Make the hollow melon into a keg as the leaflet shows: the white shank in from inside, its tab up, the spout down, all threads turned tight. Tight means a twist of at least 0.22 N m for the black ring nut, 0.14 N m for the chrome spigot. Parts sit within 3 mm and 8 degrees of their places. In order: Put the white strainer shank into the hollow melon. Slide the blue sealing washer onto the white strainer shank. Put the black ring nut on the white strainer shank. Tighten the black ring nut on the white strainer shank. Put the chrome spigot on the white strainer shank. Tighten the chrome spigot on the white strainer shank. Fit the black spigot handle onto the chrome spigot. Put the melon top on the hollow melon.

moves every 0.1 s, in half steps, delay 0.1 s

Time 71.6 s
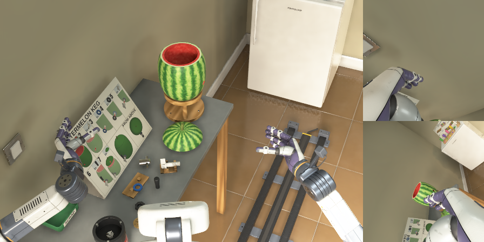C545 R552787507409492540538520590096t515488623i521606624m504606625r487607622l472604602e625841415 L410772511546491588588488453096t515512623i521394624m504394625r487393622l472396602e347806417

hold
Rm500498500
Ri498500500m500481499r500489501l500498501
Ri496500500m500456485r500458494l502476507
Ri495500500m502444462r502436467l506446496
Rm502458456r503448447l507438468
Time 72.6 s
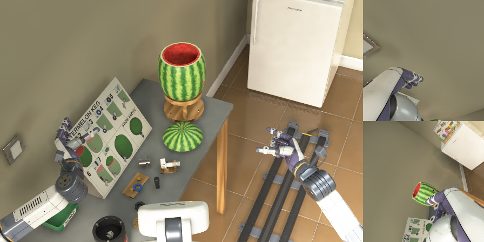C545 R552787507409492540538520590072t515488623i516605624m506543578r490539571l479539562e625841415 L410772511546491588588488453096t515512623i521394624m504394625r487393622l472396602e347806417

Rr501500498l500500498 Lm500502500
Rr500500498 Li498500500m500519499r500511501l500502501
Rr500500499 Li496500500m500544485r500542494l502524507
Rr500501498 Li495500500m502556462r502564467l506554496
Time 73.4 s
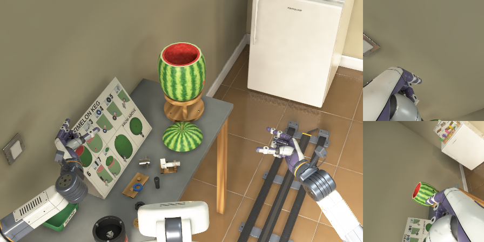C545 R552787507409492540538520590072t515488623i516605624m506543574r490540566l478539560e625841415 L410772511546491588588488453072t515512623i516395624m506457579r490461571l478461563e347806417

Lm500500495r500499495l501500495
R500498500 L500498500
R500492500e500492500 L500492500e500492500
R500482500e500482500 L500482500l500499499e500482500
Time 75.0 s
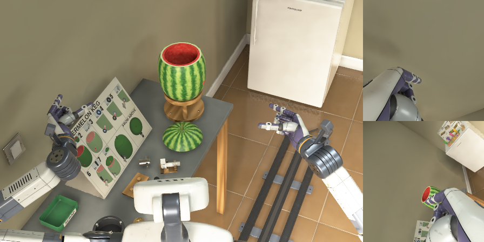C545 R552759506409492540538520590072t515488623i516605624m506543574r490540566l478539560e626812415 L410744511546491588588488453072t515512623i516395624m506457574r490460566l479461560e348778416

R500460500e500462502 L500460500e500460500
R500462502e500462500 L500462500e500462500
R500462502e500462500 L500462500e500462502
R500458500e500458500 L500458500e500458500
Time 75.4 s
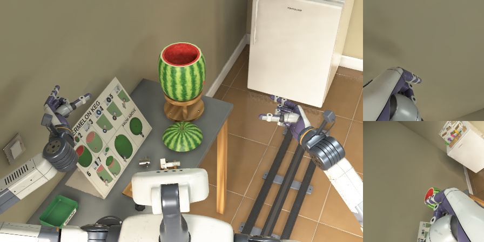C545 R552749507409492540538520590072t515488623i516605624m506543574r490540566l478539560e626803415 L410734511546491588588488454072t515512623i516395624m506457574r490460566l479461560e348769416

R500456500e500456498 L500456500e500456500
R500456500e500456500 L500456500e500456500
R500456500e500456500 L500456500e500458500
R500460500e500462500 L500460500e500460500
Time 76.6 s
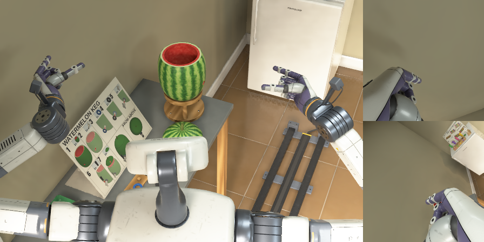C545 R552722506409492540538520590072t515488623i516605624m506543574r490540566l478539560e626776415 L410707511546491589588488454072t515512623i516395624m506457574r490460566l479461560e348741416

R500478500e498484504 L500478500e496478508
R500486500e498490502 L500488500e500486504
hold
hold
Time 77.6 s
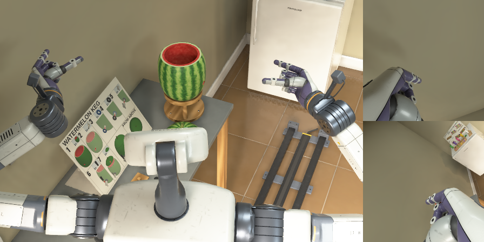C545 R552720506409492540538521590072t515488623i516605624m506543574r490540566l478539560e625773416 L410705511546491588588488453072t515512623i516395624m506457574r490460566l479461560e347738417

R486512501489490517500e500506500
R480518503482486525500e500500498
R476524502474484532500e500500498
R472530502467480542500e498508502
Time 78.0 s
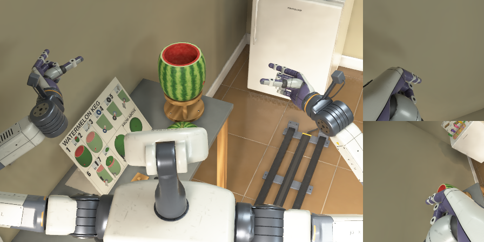C545 R548723507408482534526535590072t515488623i516605624m506543574r490540566l478539560e625774416 L410705511546491588588488453072t515512623i516395624m506457574r490460566l479461560e347738417

R468532504461478550500e498508504
R470534506454476557500e498512504
R473538508448476565500e498512500
R479542515439478572500e498512500
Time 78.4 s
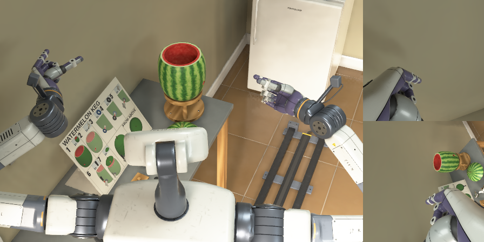C545 R542729507415456529492565575072t515488623i516605624m506543574r490540566l478539560e625776416 L410705511546491588588488453072t515512623i516395624m506457574r490460566l479461560e347738417

R487546519433482576500e498514498
R492554526425484581500e496516502
R498566532416486585500e498516498
R504580538410492587500e496516500
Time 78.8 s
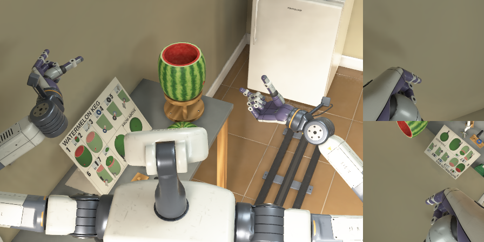C545 R540739513444434550441574533072t515488623i516605624m506543574r490540566l478539560e624779416 L410705510546491588588488453072t515512623i516395624m506457574r490460566l479461560e347738417

R507598541406496588500e496518498
R508616539402502588500
R508636533396506586500
R505652520393510583500
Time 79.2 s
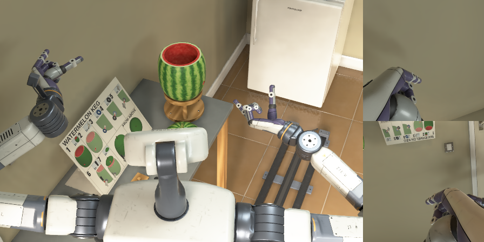C545 R543762523481461590404528493072t515488623i516605624m506543574r490540566l478539560e623784415 L410705511546491588588488453072t515512623i516395624m506457574r490460566l479461560e347738417

R502664504393514579500
R495672484393520573500
R488678463392522567500e497512492
R484674443392524561500
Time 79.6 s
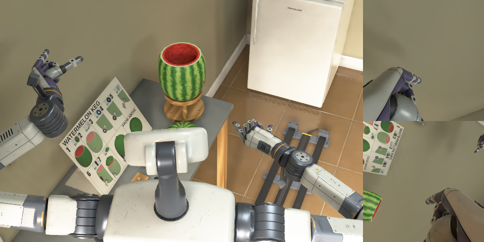C545 R544801523496533594406468507072t515488623i516605624m506543574r490540566l478539560e622787414 L410705511546491588588488453072t515512623i516395624m506457574r490460566l479461560e347738417

R479662427396524556500
R473644412403524548500
R470630402407524540500
R468610398414522533500
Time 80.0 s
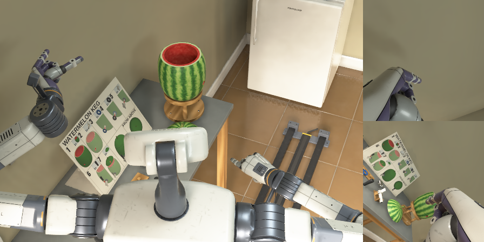C545 R537840501483589542431459559072t515488623i516605624m506543574r490540566l478539560e621789412 L410705511546491588588488453072t515512623i516395624m506457574r490460566l479461560e347738417

R470588398422520527500
R474568404432518522500
R475554414441516518500
R478538430451512513500
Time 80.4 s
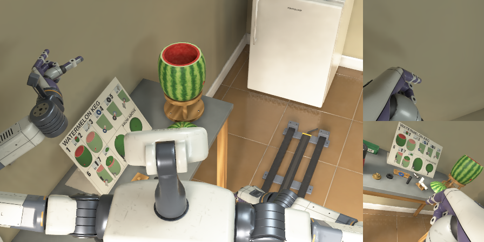C545 R532855481470595501445482581072t515488623i516605624m506543574r490540566l478539560e621791411 L410705511546491588588488453072t515512623i516395624m506457574r490460566l479461560e347738417

R485528445463508510500
R490518461476506506500
R495508482488504503500
R498502494
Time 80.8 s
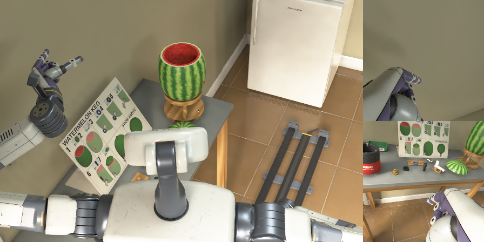C545 R528861470463591480451499587072t515488623i516605624m506543574r490540566l478539560e620792410 L410705511546491588588488453072t515512623i516395624m506457574r490460566l479461560e347738417

hold
R500500500
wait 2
L502502502498502498500
L506508504496504496500
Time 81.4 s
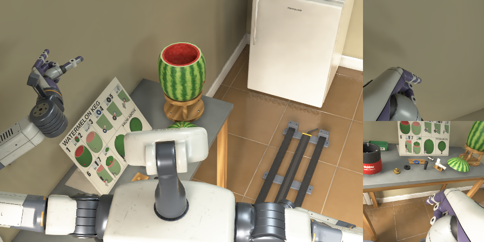C545 R528861469463591480451499587072t515488623i516605624m506543574r490540566l478539560e620792410 L410705511546491588587488453072t515512623i516395624m506457574r490460566l479461560e347738417

L512516507495510492500
L519524509491514485500e498510506
L525528512487518479500e500504504
L531534510482522475500e498508506
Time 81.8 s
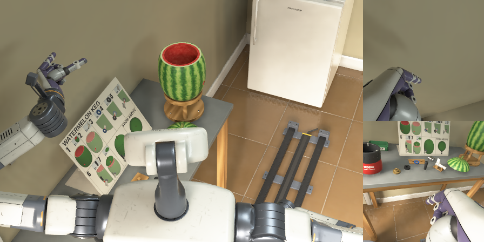C545 R528861470463591480451499587072t515488623i516605624m506543574r490540566l478539560e620792410 L414709512553491584581475446072t515512623i516395624m506457574r490460566l479461560e347740418

L540538509480526469500e495518516
L546540507478530463500e495522516
R500500500498500500500 L552540505475534458500e495524518
L558536500471536452500e495524520
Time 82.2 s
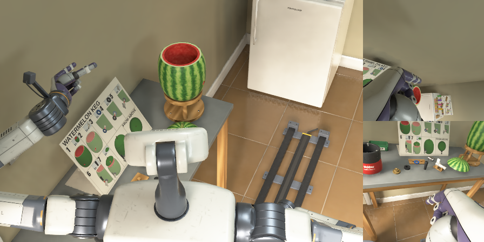C545 R528861469463591479451500587072t515488623i516605624m506543574r490540566l478539560e620792410 L425717513568488573558447437072t515512623i516395624m506457574r490460566l479461560e346744422

L563532494467538446500e494528524
L565526488466538440500e494532524
L565516484462538431500e494536526
L561504482459538427500e498532528
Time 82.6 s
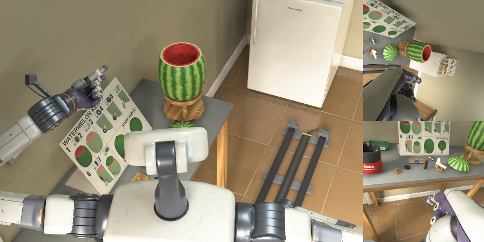C545 R528861469463590479451500587072t515488623i516605624m506543574r490540566l478539560e620792410 L440722510576468556501414449072t515512623i516395624m506457574r490460566l479461560e345750427

L553492481455538423500e498536530
L545480483453536417500e500542532
L535470488449534413500e502544534
L522464495443532412500e504542532
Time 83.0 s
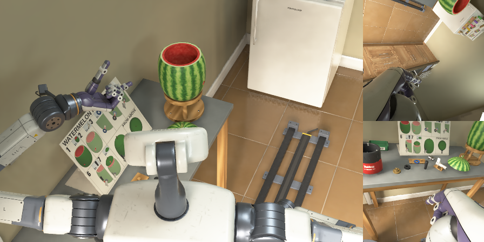C545 R528861469463590479451500587072t515488623i516605624m506543574r490540566l478539560e620792410 L448718507565446553446418482072t515512623i516395624m506457574r490460566l479461560e345757432

L508462506438530408500e506544536
L495464522436528408500e506546536
L482472537432524408500
L473482552428520409500
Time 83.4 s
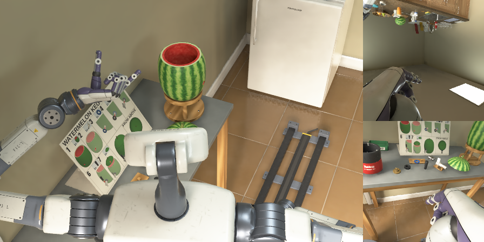C545 R528861469463590479451500587072t515488623i516605624m506543574r490540566l478539560e620792410 L446710511537441572407473526072t515512623i516395624m506457574r490460566l479461560e346766439

L468500564423518411500
L467520574419516415500e516544535
L471542578417514419500e516542533
L479564579415512424500e520540533
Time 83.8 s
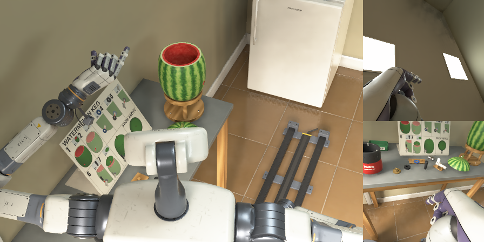C545 R528861469463591479451500587072t515488623i516605624m506543574r490540566l478539560e620792410 L439715528519475595419550529072t515512623i516395624m506457574r490460566l479461560e349775447

L487584575412510428500e518540529
L498600566412508436500e522538529
L511614555412508440500e520536527
L524620540413508448500e520532525
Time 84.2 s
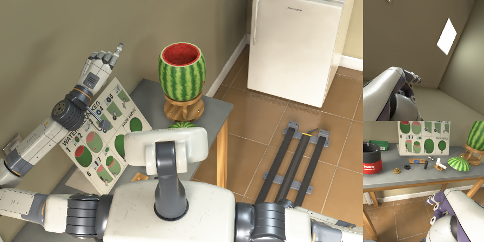C545 R528861469463590479451500587072t515488623i516605624m506543574r490540566l478539560e620792410 L438738542527528592456589486072t515512623i516394624m506457574r490460566l479461560e353783453

L530626526413506454500e522530525
L533632516418500469500e524530528
L532640508421496483500e526532530
L532636496426496491500e526530528
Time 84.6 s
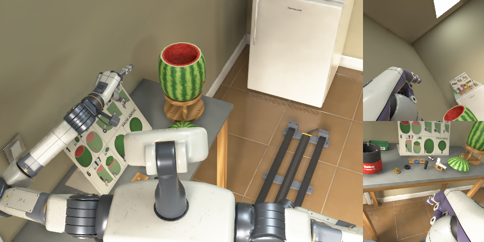C545 R528861469463590479451500587072t515488623i516605624m506543574r490540566l478539560e620792410 L446772545541572556478567429072t515512623i516394624m506457574r490460566l479461560e359791459

L531624484434496498500e526526526
L532612472440498504500e526524526
L530596466447502507500e527520524
L526582462453504507500e523518519
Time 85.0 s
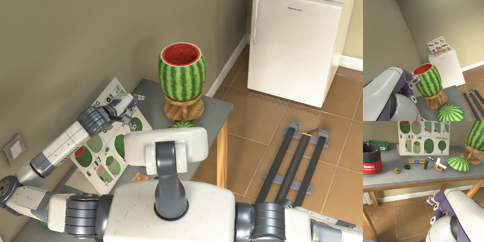C545 R528860469463590479451500587072t515488623i516605624m506543574r490540566l478539560e620792410 L453796537539590520477531408072t515512623i516394624m506457574r490460566l479461560e364796464

L522568461457504507500e521516519
L520554463465504508500
L516544467472504506500
L512534473478502505500
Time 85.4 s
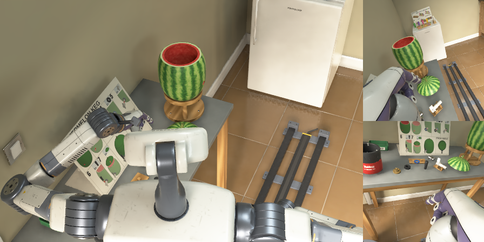C545 R528861469463590479451500587072t515488623i516605624m506543574r490540566l478539560e620792410 L457808529535594497474507404072t515512623i516394624m506457574r490460566l479461560e368799467

L507524480484502505500
L505514488490502503500
L502506494
hold
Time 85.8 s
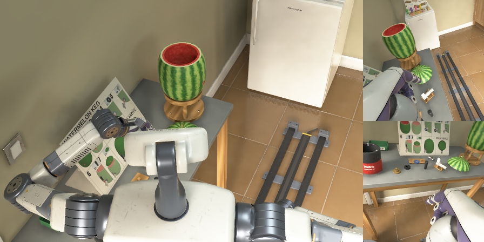C545 R528861469463590479451500587072t515488623i516605624m506543574r490540566l478539560e620792410 L458810526533594491473500404072t515512623i516394624m506457574r490460566l479461560e369800468

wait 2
B502499502
B507498508
B513496515
B520492522
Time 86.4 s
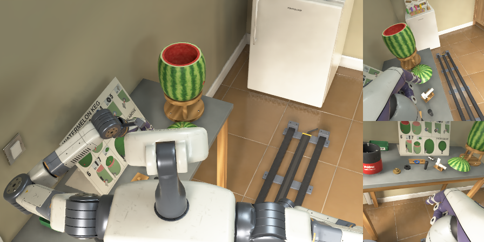C545 R528860471463591479450500586072t515488623i516605624m506543574r490540566l478539560e621792416 L456810527533594492474500403072t515512623i516394624m506457574r490460566l479461560e369800468

B526489528
B533487535
B538485541
B542481547
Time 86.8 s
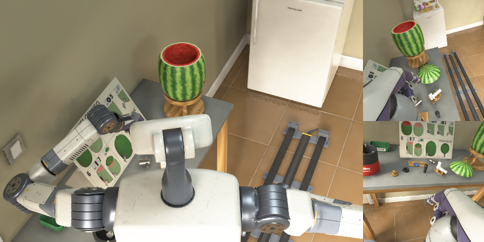C545 R527860487465591475442500581072t515488623i516605624m506543574r490540566l478539560e625792443 L451810536534594495483500401072t515512623i516394624m506457574r490460566l479461560e369800469

B546476552
B550472556
B553468559
B555464562
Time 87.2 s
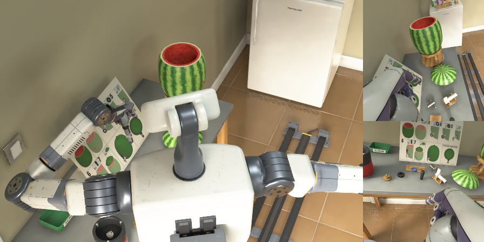C545 R524860517471591469428500570072t515488623i516605624m506543574r490540566l478539560e629792486 L440810551534594501501500400072t515512623i516394624m506457574r490460566l479461560e372800470

B556459565
B555455567
B554452568
B552449568
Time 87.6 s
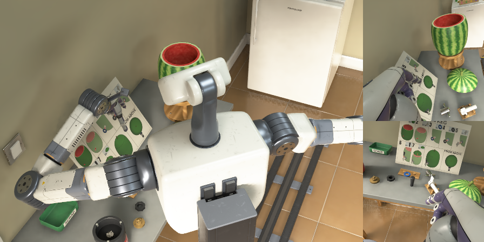C545 R520861544476590465417500556072t515488623i516605624m506543574r490540566l478539560e629792538 L432810563534594507519500402072t515512623i516394624m506457574r490460566l479461560e380800471

B549447568
B544446566
B539446564
B535448561
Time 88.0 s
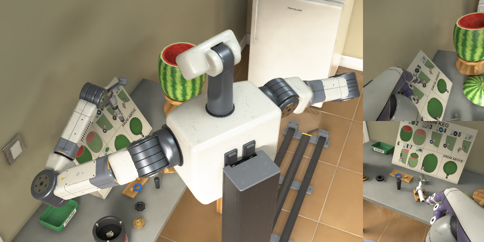C545 R517861572484590460408500538072t515488623i516605624m506543574r490540566l478539560e625792587 L426811573532594513538500408072t515512623i516394624m506457574r490460566l479461560e394800472

B531449558
B526452553
B522455549
B517460544
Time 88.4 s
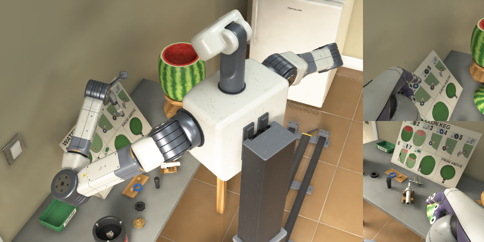C545 R513861593491590458402500520072t515488623i516605624m506543574r490540566l478539560e618792624 L424810578529594519555500416072t515512623i516394624m506457574r490460566l479461560e409800473

B513466538
B511472532
B508478524
B505484517
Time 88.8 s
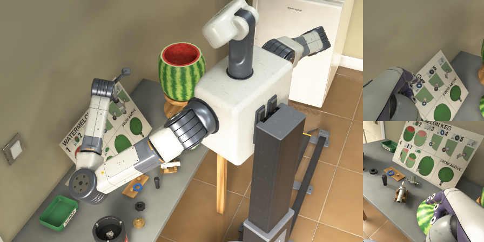C545 R511861602495590458401500511072t515488623i516605624m506543574r490540566l478539560e612792644 L424810579527594521562500422072t515512623i516394624m506457574r490460566l479461560e420800473

B503490511
hold
hold
hold
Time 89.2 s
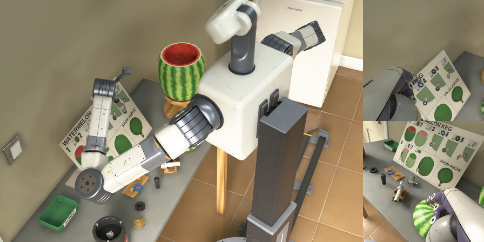C545 R510861605496590457400500509072t515488623i516605624m506543574r490540566l478539560e611792647 L424810579526594522564500423072t515512623i516394624m506457574r490460566l479461560e422800473

hold
hold
hold
hold
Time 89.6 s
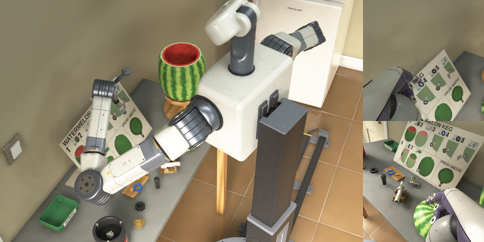C545 R510861605496590458400500509072t515488623i516605624m506543574r490540566l478539560e611792647 L423810579526594522564500423072t515512623i516394624m506457574r490460566l479461560e422800473

hold
hold
hold
R500516488501488502500t500506502i499494502 L504522491t500494502i500506502
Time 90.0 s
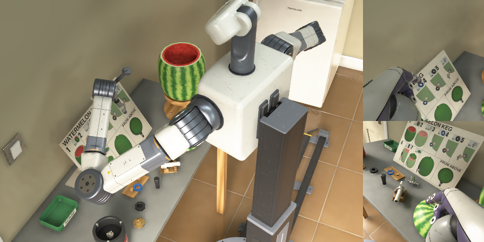C545 R510861604496590458400500509072t515488623i516605624m506543574r490540566l478539560e611792647 L423810579526594522564500423072t515512623i516394624m506457574r490460566l479461560e422800473

R501532474501476502500t500512501i500489501 L510548482t500488501i500511501
R497544460504462502500i500488501 L517576469i500512501
R492548451505452504500t500511500i500489500 L519596458t500489499i500511497
R480548447505446504500t500511500i500489500 L521610453t500491495i500512489
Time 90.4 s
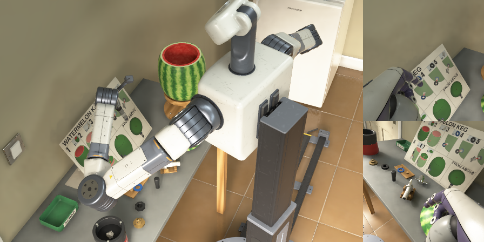C545 R510868598504591459401498488054t515499624i515593625m506543574r490540566l478539560e605800647 L426822574526594522564500423054t515501624i516407625m506457574r490460566l479461560e427802462

R472542449505442504500t500513500i500488500 L522614452t500489489i500514483
R464534452506442506500t500512500i500488500 L522616452t500488484i500510486
R457526456506440506500t500511500i500488500 L523618453t500494489i500503492
R448516459505440504500t500510500i500488500 L523616453t500495492i500501498
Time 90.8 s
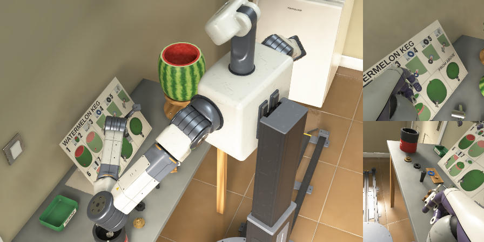C545 R505876588516593467415496448033t515513624i515579625m506543574r490540566l478539560e587813646 L431847564526594522564500423032t516486612i516423609m506457574r490460566l479461560e437804449

R440508461505440504500t500509500i500488500 L522614452t500497499i500502499r500500499
R433498466506442506500t500509500i500495500 L521608453500502500500t500498498i500501500
R423488469506442506500t500509500i500494500 L519598458t500497500i500504499m500500499l500500499
R416480473505442504500t501508498i501489497m500500499r500500499l501500499 L515574470t501500499i500499500m500500501l501500500
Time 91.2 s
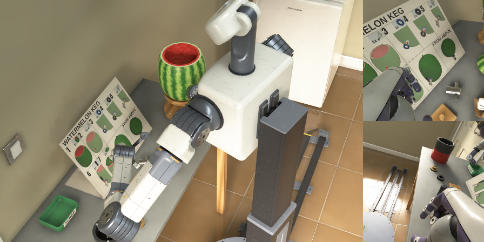C545 R489877580525595482450496413015t515526625i515567626m506543574r490540566l478539560e560820643 L436873553527594522563500422027t516483607i516424607m506457574r490460566l478461559e445806443

R410472477505442504500t500503500i500497500m500500501r499500500 L509548480
R403462481505442504500t501509497i501491497m500500499r500500499 L504524491t500501499m500500501r500500501l500500501
R400462485505446504500t501518494i502484494m500500497r500500497l500500498
R419496490505460504500t500501500i500498500m500501500r500501500l500501500
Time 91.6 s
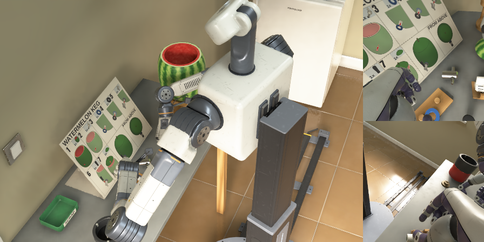C545 R472871576527596495487498401003t516533623i516559624m506543573r490540566l479539559e528816635 L438880550527594522563500423028t516483607i516423607m506457575r490460566l479461560e447808442

R448536494504474502500t499493503i499509503m500500502r500500501l500500501
R476552498501486502500i498512504m500500502
R493544500m500500501
R501526502t500498500
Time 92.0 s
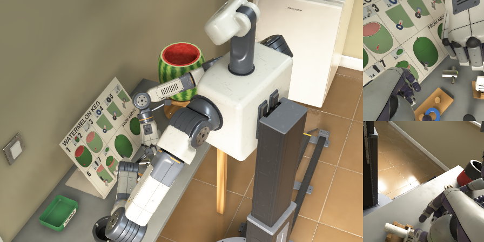C545 R462877575527596501504499400008t515531625i516563625m506544574r490540566l479539560e518816626 L437880550527594522563500423028t516483607i516423607m506457575r490460567l478461560e447808442

hold
hold
hold
R501514497
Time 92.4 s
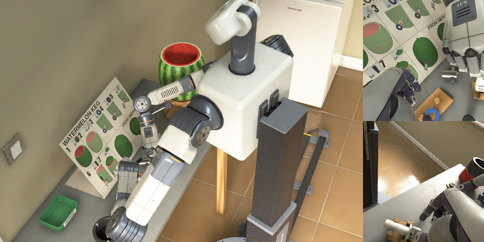C545 R462879575526597501504500400009t515529624i515564626m506544574r490540566l479539560e519816626 L437880550527594522563500423028t516483606i516423607m506457575r490460567l478461560e447808442

R501526497501500502500
R501530497
R500528500
R502526499
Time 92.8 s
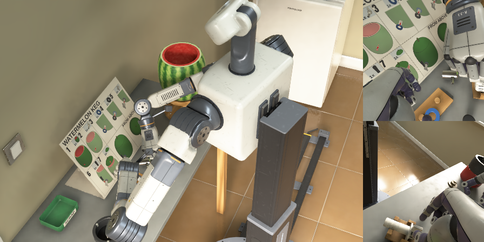C545 R462885575526597501504500400009t515529624i515564626m506544574r490540566l479539560e519818623 L437880550527594522563500423028t516483607i516423607m506457575r490460567l478461560e447808442

R502522499
R500512500
hold
hold
